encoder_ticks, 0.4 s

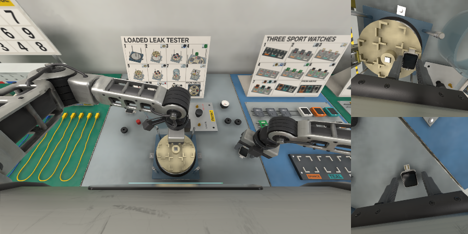R joints 57 78 -101 128 -126 62 94, 253 -300 19, 0 0 -100, -56 -83 0, 57. L joints 71 16 -96 115 -111 89 11, 285 -1 98, -1 1 -100, 100 -1 -1, 33. Torso joints 469. Base. Head 0 58. Camera 109 0 527, 53 0 -85, 0 -100 0
2694,2930,895,3505,618,2754,3120,57,2850,2224,956,3362,782,3057,2173,33,469,0,0,2048,2048,2707

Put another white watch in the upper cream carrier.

2694,2931,896,3506,619,2756,3120,0,2850,2224,956,3362,782,3056,2173,0,469,0,0,2048,2048,2707
